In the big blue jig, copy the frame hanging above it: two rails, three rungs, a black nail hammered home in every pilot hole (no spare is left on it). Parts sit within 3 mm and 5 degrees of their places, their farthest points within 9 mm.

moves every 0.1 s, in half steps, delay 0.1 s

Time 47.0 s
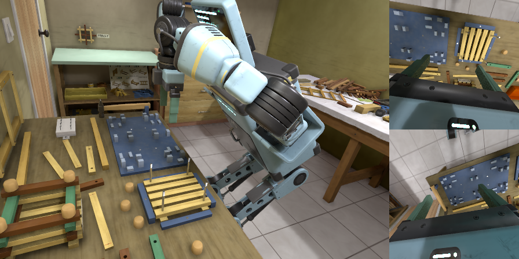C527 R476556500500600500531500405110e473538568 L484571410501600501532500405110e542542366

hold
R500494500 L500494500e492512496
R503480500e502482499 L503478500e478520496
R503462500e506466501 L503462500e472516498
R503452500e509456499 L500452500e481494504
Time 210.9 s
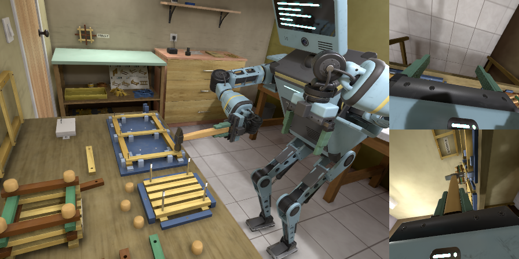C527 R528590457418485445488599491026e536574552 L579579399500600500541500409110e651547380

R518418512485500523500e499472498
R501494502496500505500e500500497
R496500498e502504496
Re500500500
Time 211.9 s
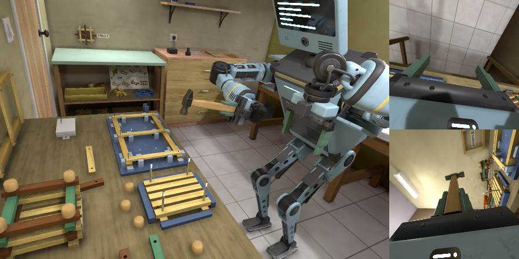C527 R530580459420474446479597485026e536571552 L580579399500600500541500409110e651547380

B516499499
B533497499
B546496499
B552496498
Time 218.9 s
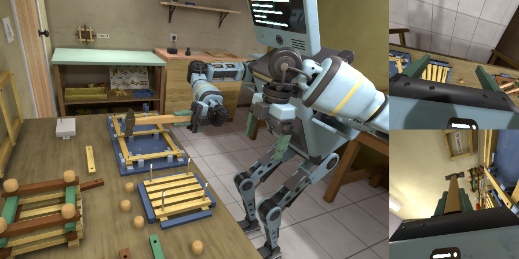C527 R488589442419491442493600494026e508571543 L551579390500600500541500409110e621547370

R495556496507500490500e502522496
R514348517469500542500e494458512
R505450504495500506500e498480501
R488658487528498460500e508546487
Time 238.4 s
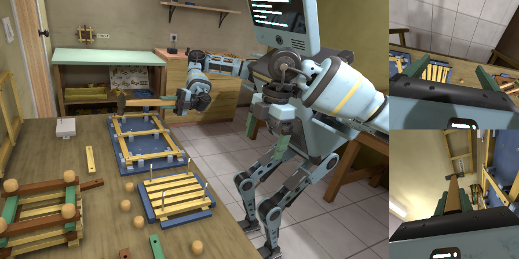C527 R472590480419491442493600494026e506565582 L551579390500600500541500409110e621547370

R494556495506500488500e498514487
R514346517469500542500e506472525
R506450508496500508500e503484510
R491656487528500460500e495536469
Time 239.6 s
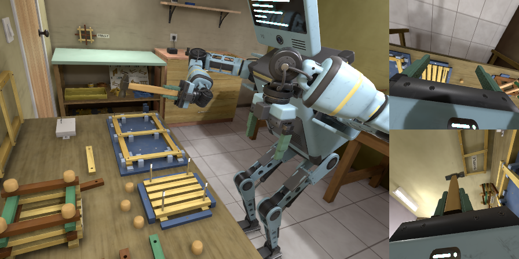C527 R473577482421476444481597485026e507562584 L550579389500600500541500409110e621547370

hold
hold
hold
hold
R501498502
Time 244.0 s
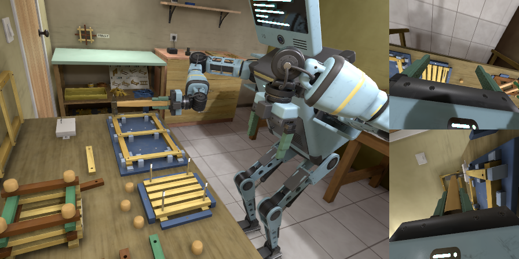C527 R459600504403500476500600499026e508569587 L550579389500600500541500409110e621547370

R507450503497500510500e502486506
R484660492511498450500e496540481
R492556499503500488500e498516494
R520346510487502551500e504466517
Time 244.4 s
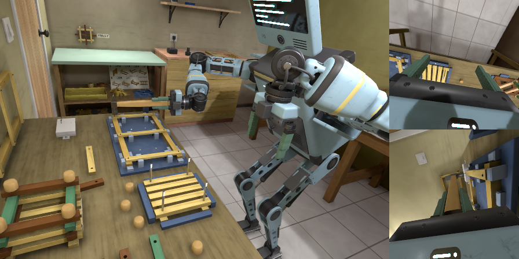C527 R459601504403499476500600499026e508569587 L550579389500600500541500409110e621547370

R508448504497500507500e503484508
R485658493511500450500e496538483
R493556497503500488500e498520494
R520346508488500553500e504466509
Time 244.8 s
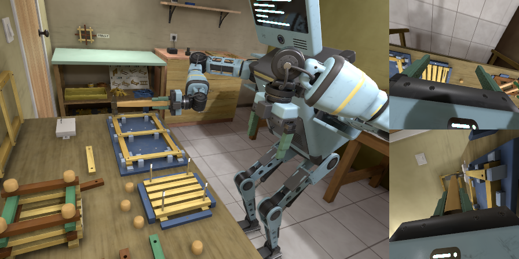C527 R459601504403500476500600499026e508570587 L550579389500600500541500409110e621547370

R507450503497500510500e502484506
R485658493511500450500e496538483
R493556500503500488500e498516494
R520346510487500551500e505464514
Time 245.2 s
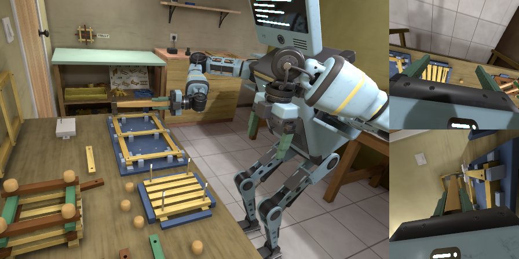C527 R459601504403500476500600499026e508569587 L550579389500600500541500409110e621547370

R507450503497500510500e502484506
R484658492512500452500e495540479
R493556497503500488500e498518494
R520346510487500551500e505466511
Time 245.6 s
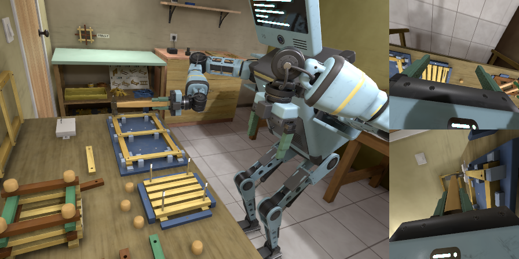C527 R459601503403500476500600499026e508570587 L550579389500600500541500409110e621547370

R508450504496500508500e502484503
R485658493511500450500e496544481
R493556497503500488500e498520494
R519348509488500553500e504462512
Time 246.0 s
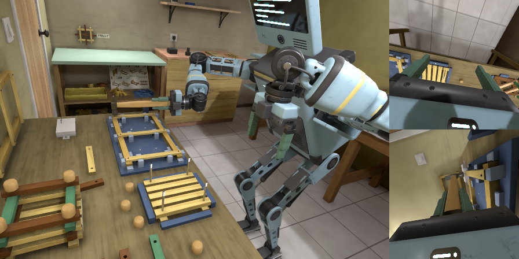C527 R459601503403500477501600499026e508570587 L550579389500600500541500409110e621547370

R507452503496500508500e501482502
R485658493511500450500e496540481
R494554499503500488500e499518491
R520348510488500553500e505468514
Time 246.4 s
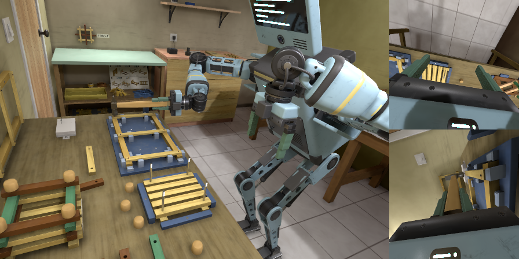C527 R459601504403501477501600499026e508569587 L550579389500600500541500409110e621547370

R507452503497500510500e502488506
R484658492511500450500e495538479
R493554497503500488500e498518494
R520346510487500551500e505464514
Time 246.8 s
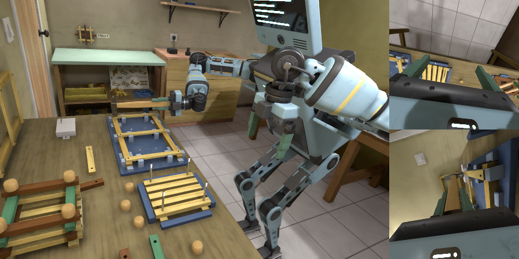C527 R459602503403501476501600499026e508570587 L550579389500600500541500409110e621547370

R508450504496500508500e502480506
R485658493512500452500e495540476
R494556499505500489500e499522491
R520348510487500551500e505466514
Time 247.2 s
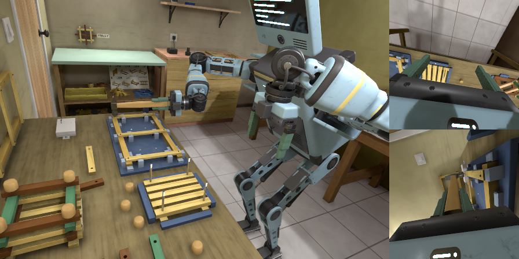C527 R459602503403500476500600499026e508570587 L550579389500600500541500409110e621547370

R507450503496500508500e502484506
R484656492512500452500e495538479
R493556497503500488500e498518494
R524322513486500559500e506460515
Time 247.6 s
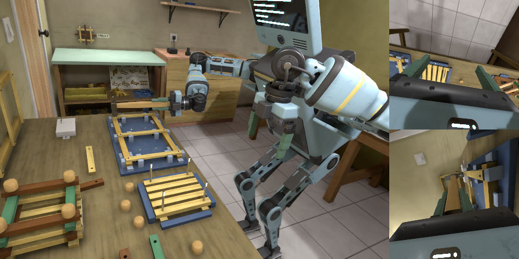C527 R459602503403501476501600499026e508570587 L550579389500600500541500409110e621547370

R532296514484502556500e506446515
R520414508493502527500e502482499
R500492500499500506500e500500500
Re500500500
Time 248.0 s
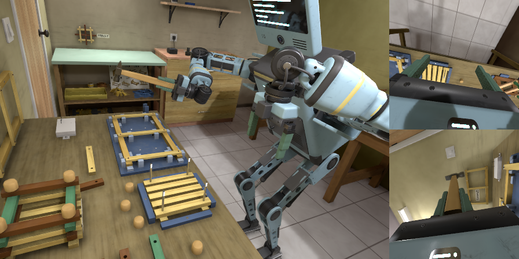C527 R463576505405476478477597493026e509562590 L550579389500600500541500409110e621547370

R501498502
hold
hold
hold
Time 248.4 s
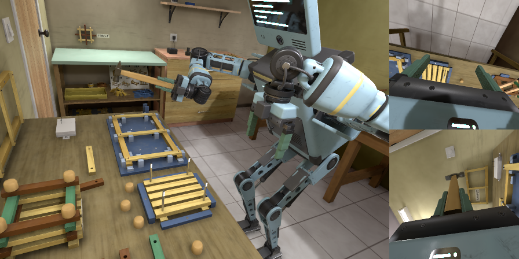C527 R463576505405476478477597493026e509562590 L550579389500600500541500409110e621547370

hold
hold
R477652489512498455500e496542483
R463758482518498423500e492568469
R492576499504500482500e498526487
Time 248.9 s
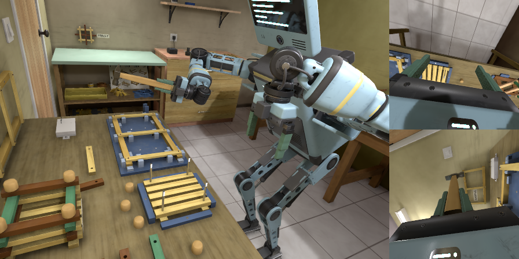C527 R460597504403500476501600499026e508569587 L551579389500600500541500409110e621547370

R525350511489502550500e504466512
R507452503497500507500e502482506
R481656491512498452500e496536481
R493556497503500488500e498520494
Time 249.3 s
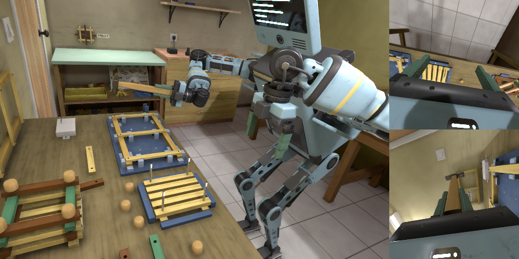C527 R460598504403500477500600499026e508569587 L551579389500600500541500409110e621547370

R523348511487502551500e504466512
R508452504497500507500e502484503
R484656492511498450500e496536481
R493558497503500488500e498520494
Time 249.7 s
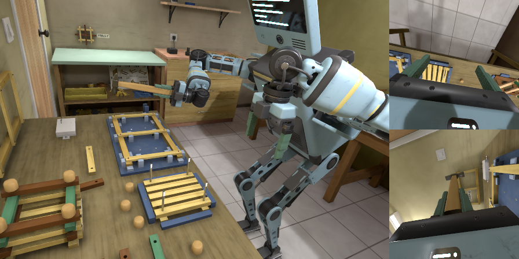C527 R460598504403500477501600499026e508569587 L551579389500600500541500409110e621547370

R520350510487502551500e504468512
R507452503497500507500e502482506
R484658492512498452500e496540481
R494556499503500488500e499518491
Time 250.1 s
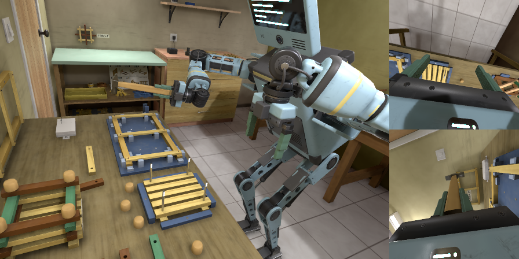C527 R460598504403500476500600499026e508569587 L551579389500600500541500409110e621547370

R521350512487502551500e504464512
R507450503497500507500e502486503
R484658492511498450500e496542478
R493554497503500488500e498516494
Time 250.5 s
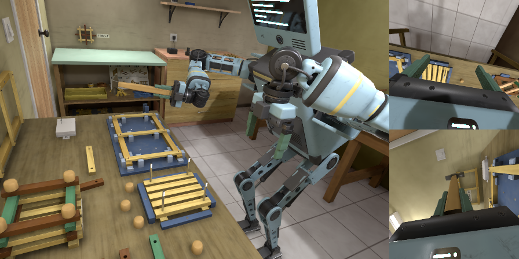C527 R460598504403500477501600499026e508569587 L551579389500600500541500409110e621547370

R521350512487502551500e504466512
R507454503496500508500e502488506
R484656492511498453500e496540481
R493558497505500487500e498516494
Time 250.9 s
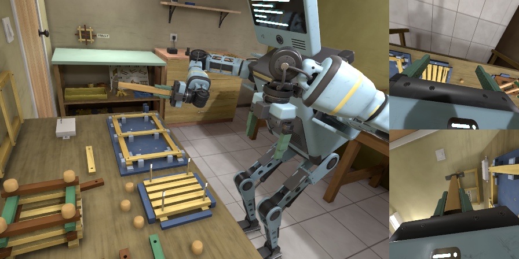C527 R460598504403500477500600498026e508569587 L551579389500600500541500409110e621547370

R520348510489502550500e504464512
R507452503496500508500e502484506
R485658493511498453500e496542478
R494556499503500488500e499518491
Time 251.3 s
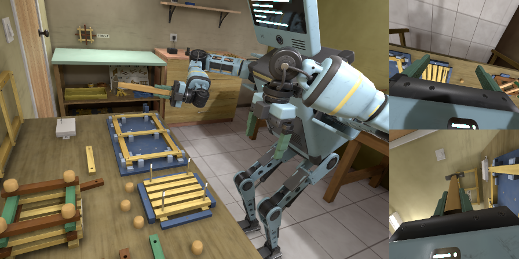C527 R460598504403500477500600499026e508569587 L551579389500600500541500409110e621547370

R520350510489502550500e504466512
R507454503497500507500e502484506
R484656492511498453500e496540481
R493556497503500488500e497516490
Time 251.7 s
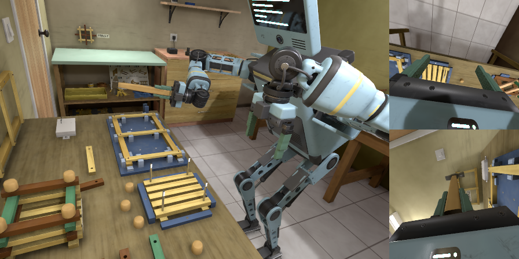C527 R460598504403500477500600499026e508569587 L551579389500600500541500409110e621547370

R520350510487502551500e504468512
R507452503496500508500e502484506
R485658493511498450500e497542482
R494556499505500487500e499518491
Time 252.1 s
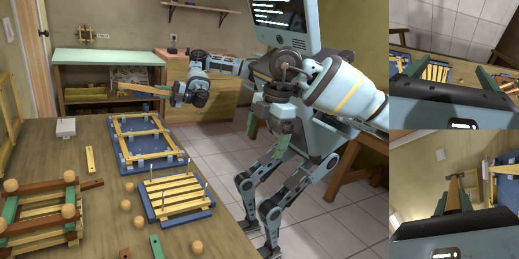C527 R460598504403500477500600499026e508569587 L551579389500600500541500409110e621547370

R520350510487502551500e504468512
R507452503496500508500e502484506
R484658492511498450500e496542478
R493556497503500488500e497516490
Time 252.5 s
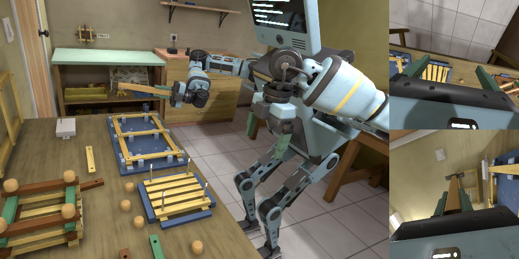C527 R460598504403500477500600499026e508569587 L551579389500600500541500409110e621547370

R520350510487502551500e503464508
R508452504499500508500e502486503
R485658493512498452500e497544482
R493556497503500488500e498518494
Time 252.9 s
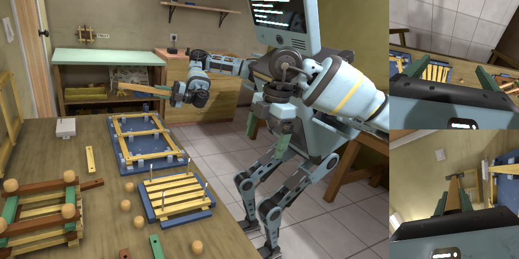C527 R460598504403500477500600499026e508569587 L551579389500600500541500409110e621547370

R520350510487502551500e503464508
R507452503496500508500e502484506
R485658493511498450500e497542482
R494554499503500488500e498514494
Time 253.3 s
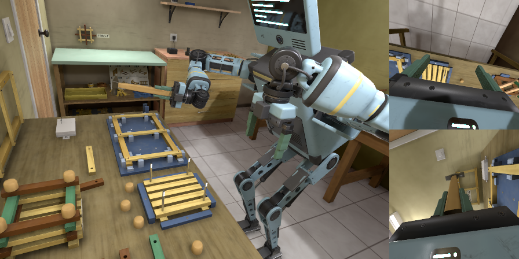C527 R460599504403500477500600499026e508569587 L551579389500600500541500409110e621547370

R520350510487502551500e503464508
R507452503497500507500e502484506
R484658492511498450500e496542478
R494554499503500488500e499518491
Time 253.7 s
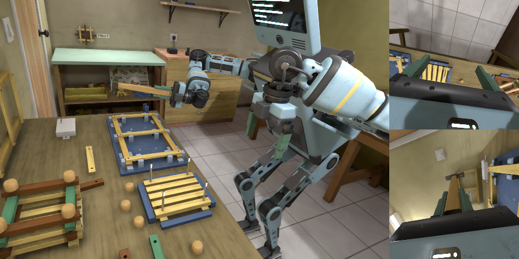C527 R460599504403500477501600499026e508569586 L551579389500600500541500409110e621547370

R524324513486502559500e505462514
R530300515485500555500e508446521
R520414508493500527500e503482508
R503490500e499500496
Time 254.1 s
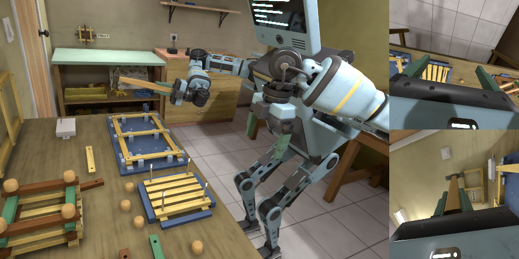C527 R463578505405476478477597493026e509563589 L551579389500600500541500409110e621547370

Re499502498
hold
hold
hold
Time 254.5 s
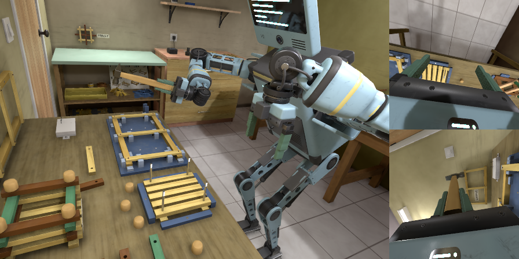C527 R463578505405476478477597493026e508563589 L550579389500600500541500409110e621547370

hold
hold
hold
R497504512500498500500
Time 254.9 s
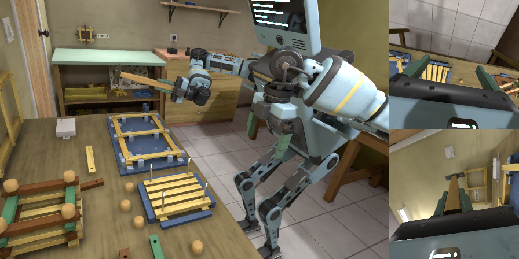C527 R463578505405476478477597493026e508563589 L550579389500600500541500409110e621547370

R490514524502496499500
R484526543502494496500e518502549
R481536556501490492500e527504562
R476542569502488489500e539508578
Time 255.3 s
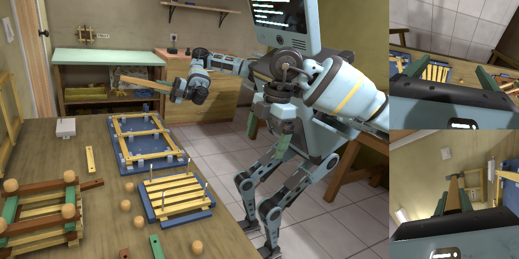C527 R460584513406482472483598494026e513563600 L550579389500600500541500409110e621547370

R473548576503488490500e547518587
R473556576505488489500e550528577
R474558570503490488500
R479560550505494489500
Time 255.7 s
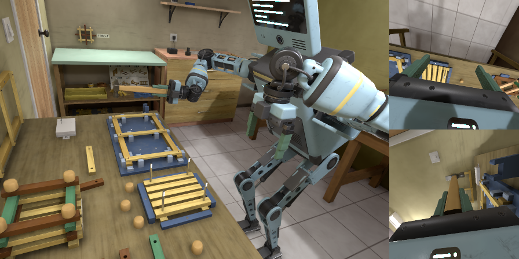C527 R454596529408493462494600496026e524567617 L550579389500600500541500409110e621547370

R487568529503498490500
R493564507503498493500
R496556501
R499540498501500502500
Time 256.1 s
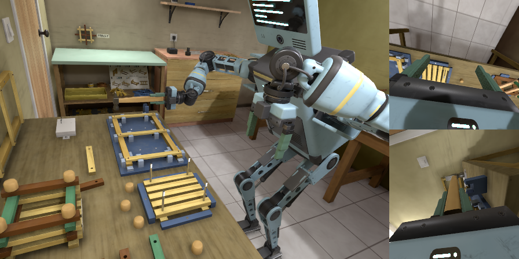C527 R452610532408500460501600499026e524571618 L550579389500600500541500409110e621547370

R500530500
R500522500
R500518500498502504500
R500508500
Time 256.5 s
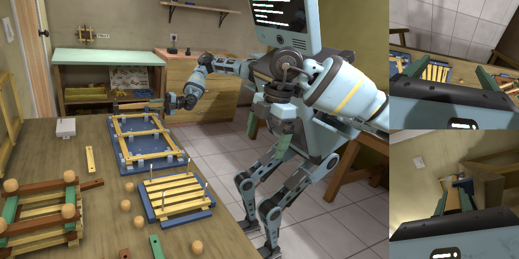C527 R452615532408500461500600499026e522574616 L550579389500600500541500409110e621547370

hold
R501502502
hold
hold
R500500500
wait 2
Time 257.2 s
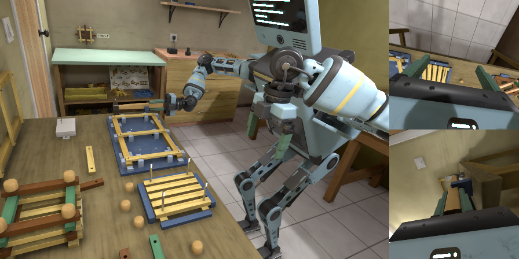C527 R452616532408499461500600499026e522574615 L550579389500600500541500409110e621547370

hold
R500500500500500500510
hold
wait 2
R504500502
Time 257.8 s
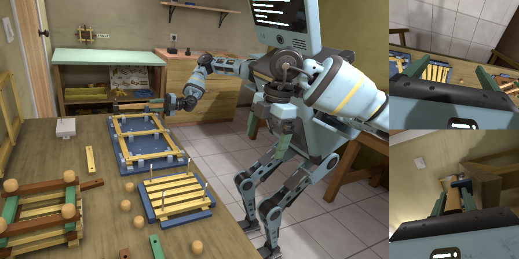C527 R452616532408500461500600499036e522574615 L550579389500600500541500409110e621547370

R519502509500498500500
R533502516
R547502521500498500500
R550500521500496500500
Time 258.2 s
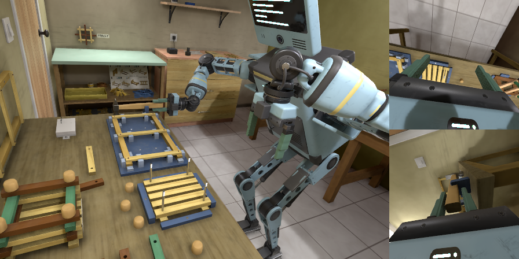C527 R458616535408500460500600499036e526574620 L550579389500600500541500409110e621547370

R543500519
R528500512
R513502505
hold
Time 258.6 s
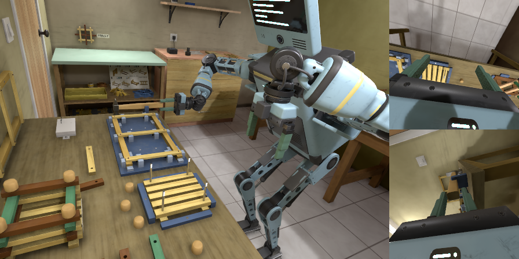C527 R465616538409500459500600498036e530574624 L550579389500600500541500409110e621547370

hold
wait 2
R500500500500500500464
hold
hold
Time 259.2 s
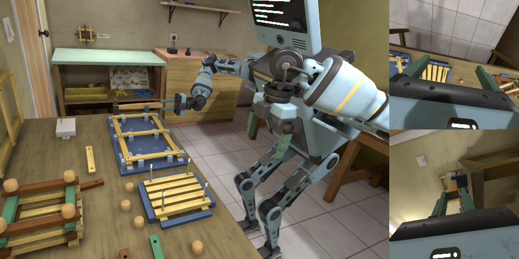C527 R465616538409499459500600498026e530574624 L550579389500600500541500409110e621547370

R500502500500500500500
hold
R490502497
R479502491
R468502486
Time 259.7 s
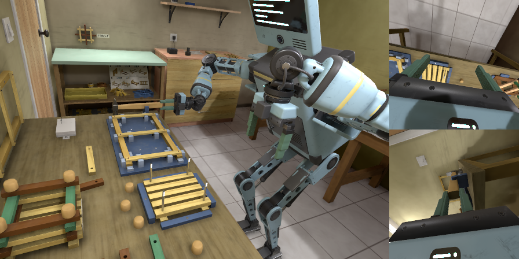C527 R463616537409499459500600499025e529575623 L550579389500600500541500409110e621547370

R464502484
R461500484
R461500484
R465500486
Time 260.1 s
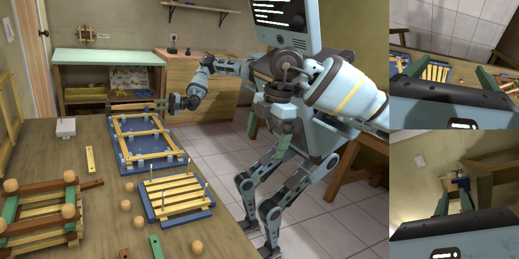C527 R455616533409500459500600499025e525575619 L550579389500600500541500409110e621547370

R470500489
R481500494
hold
hold
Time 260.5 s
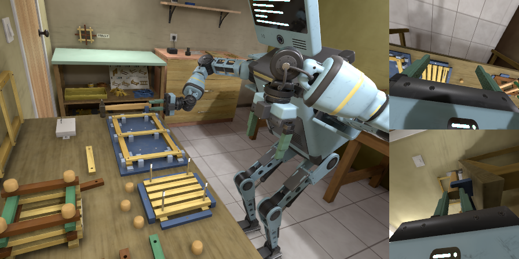C527 R451616531409500458500600499025e523575616 L550579389500600500541500409110e621547370

hold
R498500501498500501517
hold
hold
R502500499501500502500
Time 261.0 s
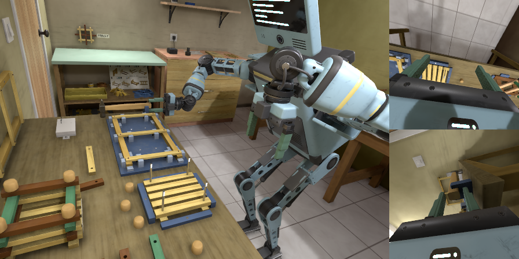C527 R451616532409499458500600498042e523575616 L550579389500600500541500409110e621547370

R508500501e499496498
R520500508e506494508
R536492516e518496522
R555482525e532492538
